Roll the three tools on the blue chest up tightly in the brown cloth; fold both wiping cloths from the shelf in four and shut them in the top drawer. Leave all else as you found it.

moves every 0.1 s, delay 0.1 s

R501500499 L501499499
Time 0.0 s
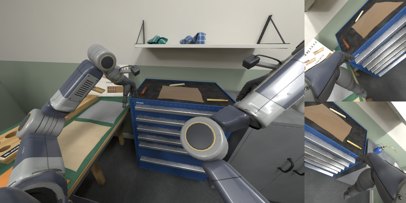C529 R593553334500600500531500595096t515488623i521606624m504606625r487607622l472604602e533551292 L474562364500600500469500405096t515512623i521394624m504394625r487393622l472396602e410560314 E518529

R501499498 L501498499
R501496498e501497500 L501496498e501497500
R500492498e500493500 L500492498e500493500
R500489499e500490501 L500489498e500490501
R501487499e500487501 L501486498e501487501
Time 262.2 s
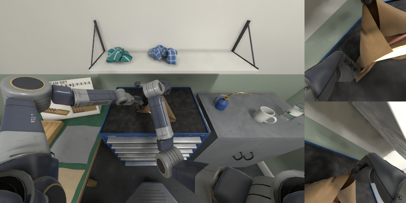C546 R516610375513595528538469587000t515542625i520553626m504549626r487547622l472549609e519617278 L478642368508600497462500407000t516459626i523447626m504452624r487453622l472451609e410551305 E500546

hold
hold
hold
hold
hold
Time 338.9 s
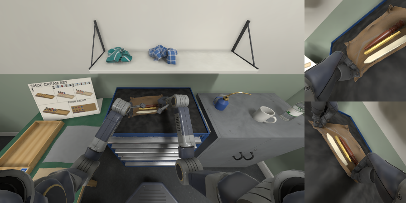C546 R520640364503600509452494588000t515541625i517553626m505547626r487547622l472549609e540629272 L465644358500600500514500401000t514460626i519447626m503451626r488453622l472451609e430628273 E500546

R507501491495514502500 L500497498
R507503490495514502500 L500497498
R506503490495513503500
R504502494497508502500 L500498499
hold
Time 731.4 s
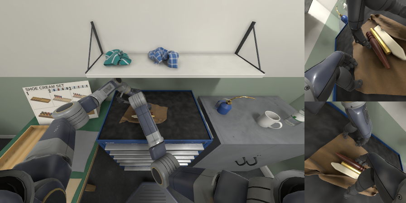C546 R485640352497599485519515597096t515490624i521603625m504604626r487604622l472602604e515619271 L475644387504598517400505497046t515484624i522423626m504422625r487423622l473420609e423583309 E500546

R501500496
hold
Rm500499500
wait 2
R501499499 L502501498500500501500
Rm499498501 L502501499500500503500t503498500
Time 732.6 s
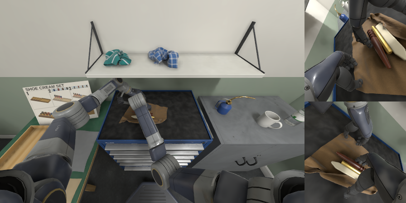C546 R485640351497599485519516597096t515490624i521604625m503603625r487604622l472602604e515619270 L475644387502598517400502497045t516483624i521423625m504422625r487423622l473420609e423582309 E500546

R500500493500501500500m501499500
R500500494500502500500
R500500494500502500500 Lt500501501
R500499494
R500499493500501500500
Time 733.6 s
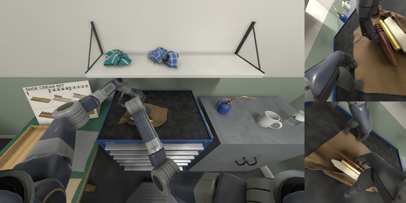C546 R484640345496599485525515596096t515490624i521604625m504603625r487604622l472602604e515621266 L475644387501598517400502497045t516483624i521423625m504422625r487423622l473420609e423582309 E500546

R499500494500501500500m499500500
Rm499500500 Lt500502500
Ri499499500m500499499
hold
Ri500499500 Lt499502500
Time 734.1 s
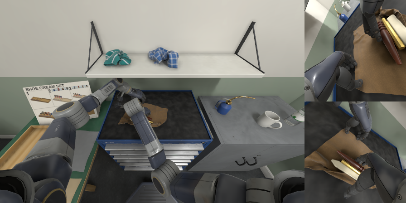C546 R483640343496599485526515595096t515490624i521603625m504603625r487604622l472602604e515621266 L475644387501598517400502497045t515483625i521423625m504422625r487423622l473420609e424582309 E500546

hold
R501498499t500506501i500494501m500495501r500497500l500499500 L500500498t499497500i500503501m500504500r500505500l500505500
R502490501t500513501i500486501m500487501r500489500l500493503 L496494495t500495500i500504501m500505500r500506500
R504482502t500513500i500498500m500487500r500489500l500494503 L491488490500499500500i500505500m500505500l500505500
R507480499t500510500i500503500m500489500r500489500l500494503 L486487485500497499500t500495500i500506500m500505500r500504500l500504500e473495489
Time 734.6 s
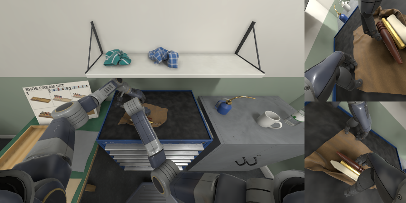C546 R484638344496599485526515595080t515499625i521594626m504595626r487597622l472598605e514620267 L473643385501598517400502496039t515480625i521426626m504426625r487427622l473425609e419582307 E500546

R511481495t500509500m500488500r500489500l501489503 L484491481501495499500t500492498i500505499m500502499r500505500l500506500e469497485
R516487492t500512500m500488500r500489500l501482503 L484494480501492498500t502478494i500512497m500506498r500505500l500506500e468501480
R520493490t500511500m500488500r500489500l500483502 L484495479500490497500t500495499i500504499m500502500r500500499l500501500
R522497488t500509500m500488500r500488500l500487500 L484496479500489497500t501490498i500506499m500504500r500498500l500498500
R521497488t500509500m500495500r500488500l500496500 L484496480501489497500t499512503i500494502m500499501
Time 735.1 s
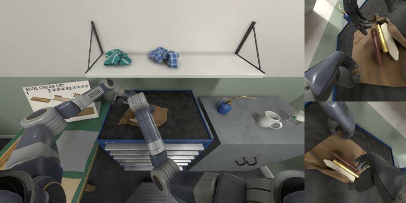C546 R491631341496599486526515595058t515515625i521600626m504576626r488580622l472578610e517622266 L464639376502598519402506482016t516465622i521436624m504432625r487432621l472430609e401581295 E500546

R521498488t500508500m500495500r500494500l500496500 L485496480501489497500r500499500
R522499489t500506499i500493501m500497499r500506500l500507500 L485497479501488497500
R522500489504499499500t500501500i500497500m500497500r500498500l500497500 L487497477501488497500e478496473
R521501488508497498500t500501500i500490500m500499500 L489497477500487497500
R521503488509496498500i500492499l500496500 L492497477499485497500
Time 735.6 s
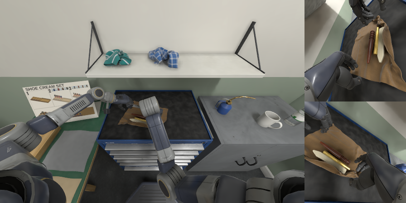C546 R503630335497599490525511596044t515524624i521596626m504569625r487574622l472575609e525628260 L456637364504598521409512460029t515475624i521431626m504431625r487430621l472428609e388581279 E500546

R522505489509496498500i500491499l500498500 L495496478498484498500
R522506490509496498500i500490500 L496497480497484498500
R519507491509496498500i500488500 L497498482496484498500
R512505494i500488500 L498497482496483498500e493481492
R504501498502499500500i500488500 L498497482496483498500e494484492
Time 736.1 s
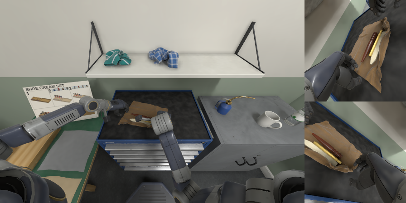C546 R514634330501600506518493598035t515524625i521579626m504569625r488570622l472572609e539635250 L452636354502598517426513434029t515476624i521431626m504431625r487430621l472428609e381572271 E500546

R501499499t501513497i500496499m500497499 L498498482496483498500e495495490
Rt500500499i500497500m500501500 L498498483496483498500e496504489
Rt500498500i500498500m500501500 L499498483496483498500
R501500499 L500498483496483498500
L501498484496483498500
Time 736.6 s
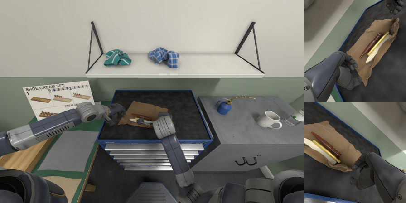C546 R514634330501600507517493598029t515526624i521570625m504569625r488570622l472572609e540635249 L451635344501599510452510413029t515476624i521431626m504431625r487430621l472428609e379575264 E500546

L500498485496484498500
L501499491498490499500
L501499497
hold
hold
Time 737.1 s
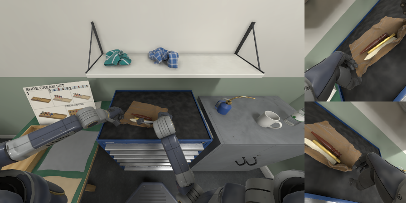C546 R514634331501600507517493598030t515525624i521569625m504570625r488570622l472572609e540635249 L451635339502600507469507405029t515476624i521431626m504431625r487430621l472428609e379580262 E500546

R490498500t500502500i500497500m500497500r500497500l500497500 L501500499499506499500
R479496502t500507498i500496499m500498499 L501500498498512498500
R475496503t500502500i500498500m500497500 L500500499498514497500
R475498503t500508498i500496499m500498499 L500500500498514497500e497479503
R475499504t500498501i500500501m500499500 L501500499497513497500
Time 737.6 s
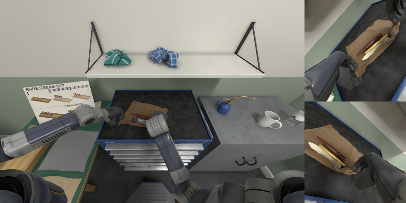C546 R505633332501600507517493598023t515529623i521566625m504567625r488567622l472569609e533633253 L451635339506600503453506412029t515476624i521431626m504431625r487430621l472428609e378572263 E500546

R476499505500499502500t500506499i500497499m500499500 L502499499497513497500
R478500505500497507500t500496502i500502501m500500501 L502499500498514497500
R478501505500495511500t500497501 L502499499498514497500
R479502506500494513500e497498498 L502500499498514497500
R481503507500494513500i500501500 L501500499498513497500
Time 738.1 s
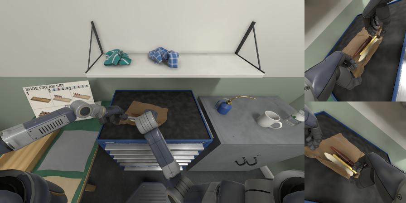C546 R491633335489599506513495599023t515528624i521566626m504566625r488567622l472569609e529631254 L451635339512599496432505426029t515476624i521431626m504431625r487430621l472428609e379573264 E500546

R488502504 L501500499499508498500
hold
R501499499501500501500
L501499498
hold
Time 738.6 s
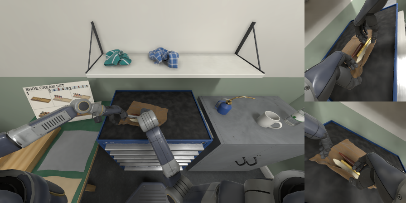C546 R486634337480598506509496600024t515527625i521567626m504566625r488567622l472569609e529631254 L452636339514599493426506433030t515476624i521431626m504431625r487430621l472428609e379576264 E500546

L501500499500499500500t500497500i500503500m500502500r500503500l500503500
R501500499500498501500 L501502500501493501500t500493499i500504499m500501500e498492499
R501500499499495502500 L501505501502487502500t500498500i500503500m500502500
R501500500499494502500 L501506500503484503500t500493499i500504499m500502500
R501500500500495502500 L501506500503484503500t500502500i500499500m499500500
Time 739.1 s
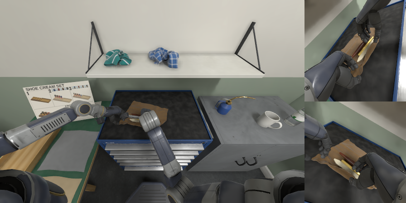C546 R486634337478597504504497600024t515527625i521567626m504566625r488567622l472569609e530632254 L451638339512599497435506424023t515471624i521434625m504433625r487433621l472431609e378571264 E500546

R501500499500495502500 L501506499503484502500i500499500m499500500
R501501499500495502500 L502507499503485501500e500508498
R501502499500495501500 L502507499502488501500e502515499
R501504500500496501500 L501508499502491501500e503518498
R501509500500498501500 L501508500
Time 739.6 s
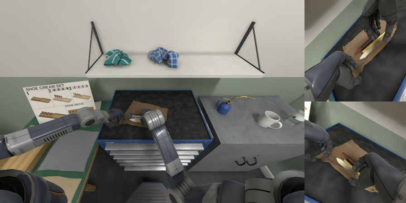C546 R486635337475597502494497600024t515527625i521567626m504566625r488567622l472569609e532632254 L451641340509600504457508410024t515473624i521434625m503433625r487433621l472431609e379575263 E500546

R501513499 L501508499500499501500
R501509499 L501505499
hold
hold
R501500499t500505500i500495500m500496500r500495500l500495500 L501500500t500497500i500504500m501504500r500504500l500504500
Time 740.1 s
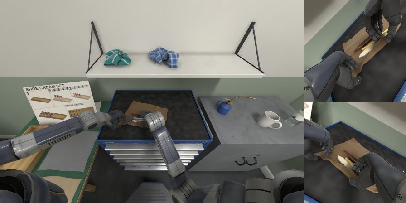C546 R485639337474597501494497600024t515527625i521567626m504566625r488567622l472569609e533633253 L451644340508600505460508409024t515473624i521434625m503433625r487433621l472431609e379577263 E500546

Ri500494500m500495500r500494500l500494500 L502500501m501505500r500505500l500505500
R501500499t500505500i500494500m500495500r500494500l500494500 L502500502i500505500l500505500
Rt500505500i500494500m500495500r500494500l501494500 L502500502t500497500i500505500m500505500r500505500l500505500
Rt500505500i500494500m500495500r500494500l501494500 L502500502t500497500i500505500m500505500r500505500l500505500
Rt500505500i500494500m500495500r500494500l500494500 L502500502i500505500m500505500r500505500l500505500
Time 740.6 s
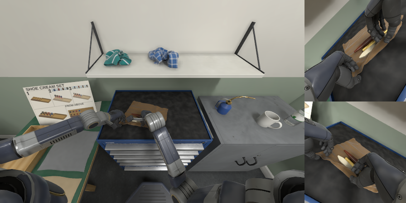C546 R485639337474597501494497600009t515535625i521558626m504559626r488558622l473559610e534633253 L452644341508600505459508409014t515470624i521441625m504440625r487441622l472439609e379577265 E500546

Rt500505500i500493500m500494500r500494499l500494500 L502500501t500496500i500505500m500505500r500505500l500505500
Rt500505500i500493500m500494500r500494499l500494500 L502499501i500505500m500505500r500505500l500505500
Rt500505500i500493499m500494500r500494500l500494500 L502499501t500496500i500505500m500505500r500505500l501505500
Rt500506500i500495499m500494500r500495500l500495500 L502499501t500496500i500505500m500505500r500505500l501505500
Rt500507500i500496499m500495500 Lt500496500i501505499m500505500r500505500l500505500
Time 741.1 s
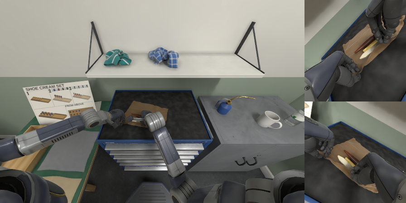C546 R486639337474597501494497600000t515540625i521551626m504550626r487549622l472550610e534633253 L452644342508600505459508409002t516465624i521448626m504448625r487448622l473446609e380578265 E500546

Rt500507499 Lt499496501i501506499m500505500r500505500l500505500
Rt501508497i499494498m500498498 Lt499496500i500504499m500504500
Rt501516494i499490496m500495497 Lt500494500
Rt502522492i498487495m501493497 L501500499t500492499
hold
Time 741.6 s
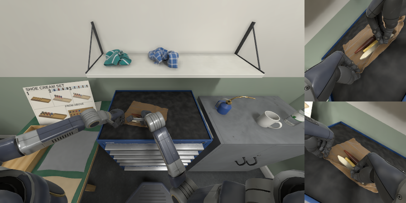C546 R485639337474597501494497600000t514543625i522550626m504548626r487547621l472549610e534633253 L452644342508600505459508409000t515463626i521450625m504452626r487453622l472451609e380578266 E500546

Rm501494497 Lt501492497i500504498m500503498
Lt501485495i499508497m500505497
Lt502479492i499511496m500507497
Rt503520492i499487495 Lt502479492
Li498511496m501506497
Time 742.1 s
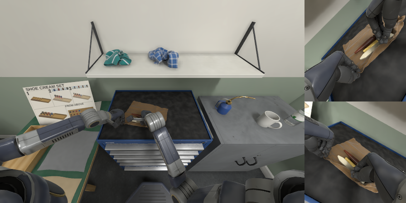C546 R485639337474597501494497600000t514544625i520551626m504547626r487547621l472549610e534633253 L452644342508600505459508409000t515461625i522451625m503453626r487453622l472451609e380578266 E500546

hold
hold
hold
hold
hold
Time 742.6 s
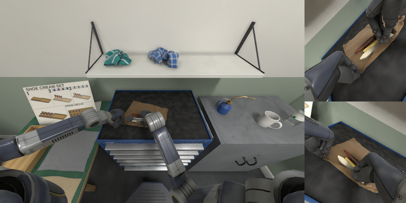C546 R485639337474597501494497600000t514544625i520551626m504547626r487547621l472549610e534633253 L452644342508600505459508409000t515461625i521451625m504452626r487453622l472451609e380578266 E500546

hold
hold
hold
hold
hold
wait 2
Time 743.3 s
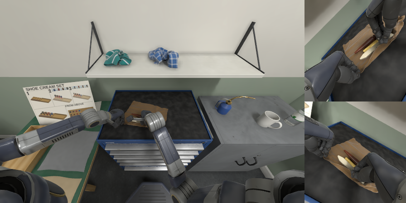C546 R485639337474597501494497600000t514544625i520551626m504547626r487547621l472549610e534633253 L452644342508600505459508409000t514461625i520452625m504452626r487453622l472451609e380578266 E500546

Li499510496
hold
hold
hold
hold
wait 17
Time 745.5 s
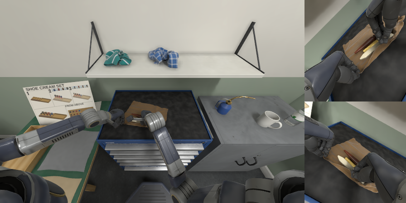C546 R485639337474597501494497600000t514544625i520551626m504547626r487547621l472549610e534633253 L452644342508600505459508409000t514461625i520451625m504451626r487453622l472451609e380578266 E500546

hold
hold
hold
hold
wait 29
R501499499500501499500 L500492499
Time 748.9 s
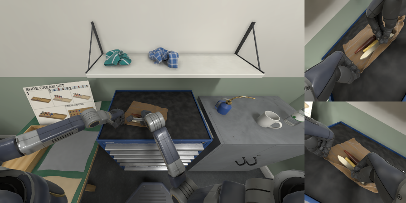C546 R485639337474597501494497600000t514544625i520551626m504547626r487547621l472549610e534633253 L452644342508600505459508409000t514461625i520451625m504451626r487453622l472451609e380578266 E500546

R501499499500502498500t503515494i500490496m500498498r500502501l500502500 L500485498500501499500
R500498499501503498500t502501498i501502500m500508501r500508500l499508500 L500487498499503498500
R500498498501503498500t501488500i501512500m499514500r500512500l499514500 L500491499498505497500
R500498498501503497500t501485500i501513501m499516500r500515500l500515500 L500494500498506497500
R500498499501503497500t501487500i500512500m500512499r500511500l501509500 L501495501498506497500e500485505
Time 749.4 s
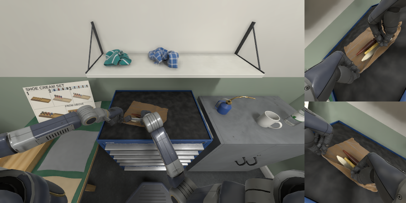C546 R486639337478598503498496600003t515538625i521555626m503557626r487556621l471559610e532633253 L452639342512599502455507411000t514461625i520451625m504451626r487453622l472451609e379570266 E500546

R500498499501503497500i500507500r500507500l501506500 L500496501498505497500e501488505
R501499499500503498500i500503499m501502500 L500496500498505497500e501494503
R501499499500503498500 L501497501498505497500e501502502
R500498499501503497500 L501498501498506497500
R500498499501503497500 L500498502498506496500
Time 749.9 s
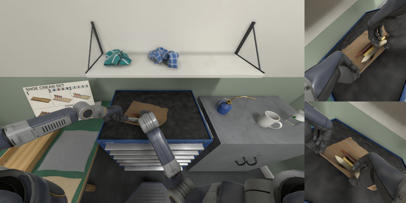C546 R485638337483598505504495600022t515528624i521565625m504565625r487566622l472567610e530632254 L452637343517598497446507416000t514461625i520451625m504451626r487453622l472451609e379568267 E500546

R500498499501503498500 L500498502498505497500e502510502
L501499501498503498500
hold
hold
hold
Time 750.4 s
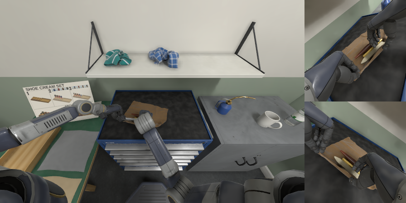C546 R485638337486599507507494600022t515528624i521565625m504565625r487566622l472567610e530632254 L452637344521597493441507419000t514460625i520451625m504451626r487453622l472451609e379571267 E500546

hold
hold
L501499499
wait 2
R500500497
R499500495
R499501495
R499502496
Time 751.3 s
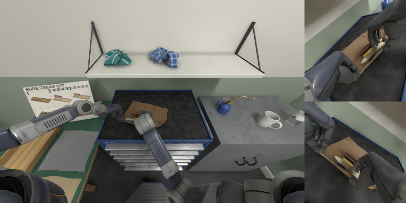C546 R485638336486599507507494600022t515528624i521565625m504565625r487566622l472567610e530632253 L452637344521597493441507419000t514460625i520451625m504451626r487453622l472451609e379571267 E500546

R499502497
R500503498
hold
hold
hold
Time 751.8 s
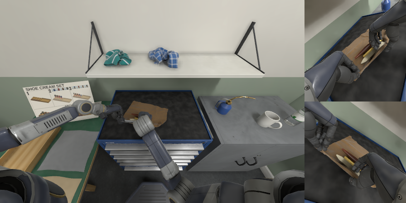C546 R484640336486599507507494600022t515528624i521565625m504565625r487566622l472567610e531632253 L452637344521597493441507419000t514460625i520451625m504451626r487453622l472451609e379571267 E500546

Rt500506500i500495500m500495500r500495500l500494500
hold
Rt500506500i500495500m500495500r500495500l500494499
Rt500505500i500495500m500495500r500495500l500493499
Rt500504500i500495500m500495500r500495500l500494500
Rt500505500i500495500m500495500r500495500
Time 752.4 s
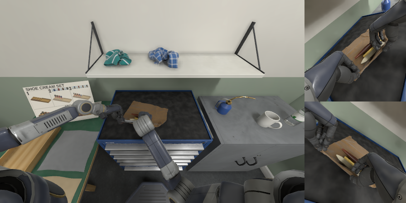C546 R484639336486599507507494600008t515535625i521558625m504559625r487559622l472558609e531632253 L452637344521597493441507419000t514460625i520451625m504451626r487453622l472451609e379571267 E500546

Rt500505500i500495500m500495500r500495500l501495500
Rt500505500i500495500m500494500r500495500l501494500
Rt500505500i500494500m500494500r500495500l500494500
Rt500507500i500493499m500494500r500494500
Rt500508499i500493498m500495499
